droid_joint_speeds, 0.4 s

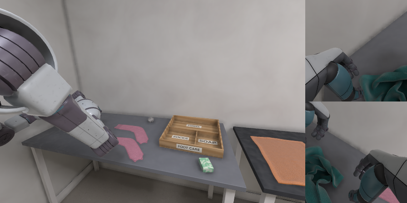R joints 46 2 -53 95 -6 -91 56, 671 165 109, 9 -1 -100, 99 -7 9, 43, tips 22 26 153, 30 90 154, 6 90 154. L joints 34 29 -5 92 33 -69 -3, 763 378 95, 7 -1 -100, -99 15 -7, 37, tips 21 -29 153, 30 -87 154, 6 -87 155. Torso joints 547. Base. Camera -190 -632 558, 91 30 -29, 30 -95 -4

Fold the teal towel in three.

[0.27, -0.18, -0.29, -0.65, 0.24, 0.12, 0.49, 0.64, 0.000, 0.000, 0.000, 0.000, 0.000, 0.000, 0.000, 0.000, 0.000, 0.09, -0.08, -0.10, -0.36, -0.03, 0.12, -0.09, 0.69, 0.000, 0.000, 0.000, 0.000, 0.000, 0.000, 0.000, 0.000, 0.000, 0.001, 0.000, 0.000, 0.000]
